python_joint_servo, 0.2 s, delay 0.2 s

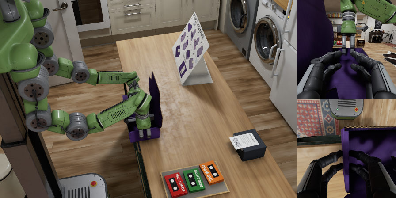R joints -5 -9 49 69 62 -137 -30, 490 -108 916, 0 14 -99, 0 99 14, 12, tips 19 -15 144, 18 13 144, -18 13 144, -18 -15 144. L joints 9 -3 47 28 123 -118 20, 495 26 958, 2 -100 -7, -100 -2 -1, 22, tips 19 19 146, 18 -19 147, -18 -21 147, -18 19 147. Torso joints 782. Base. Camera 367 -1218 2112, 11 75 -66, 98 -19 -5
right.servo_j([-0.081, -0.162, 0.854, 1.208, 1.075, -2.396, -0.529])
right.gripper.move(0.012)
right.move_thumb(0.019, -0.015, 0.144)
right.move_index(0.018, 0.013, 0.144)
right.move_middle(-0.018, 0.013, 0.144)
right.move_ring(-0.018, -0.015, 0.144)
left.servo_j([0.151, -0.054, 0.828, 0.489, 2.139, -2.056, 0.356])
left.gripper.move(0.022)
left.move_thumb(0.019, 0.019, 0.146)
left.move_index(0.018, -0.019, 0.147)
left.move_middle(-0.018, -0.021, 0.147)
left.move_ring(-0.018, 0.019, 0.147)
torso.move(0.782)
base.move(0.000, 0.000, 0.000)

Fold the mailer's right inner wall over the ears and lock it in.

right.servo_j([-0.075, -0.162, 0.850, 1.208, 1.081, -2.389, -0.537])
right.gripper.move(0.020)
right.move_thumb(0.019, -0.018, 0.146)
right.move_index(0.018, 0.019, 0.146)
right.move_middle(-0.018, 0.018, 0.145)
right.move_ring(-0.018, -0.017, 0.145)
left.servo_j([0.154, 0.008, 0.749, 0.429, 2.189, -2.090, 0.324])
left.move_thumb(0.018, 0.019, 0.147)
left.move_middle(-0.018, -0.019, 0.147)
base.move(0.000, 0.000, 0.001)
